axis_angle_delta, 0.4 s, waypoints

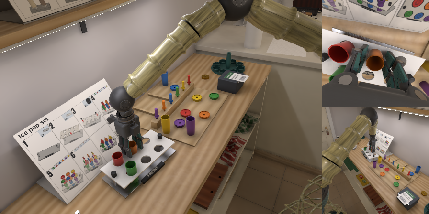R 867 90 935, 1 0 -100, -40 -92 0, 49. Base. Camera 492 711 1616, 29 -76 -58, -95 -30 -8

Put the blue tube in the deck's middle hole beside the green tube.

position: 0.1 0.1 1.1; gripper: 5.2
base: 0.0 0.0 0.0
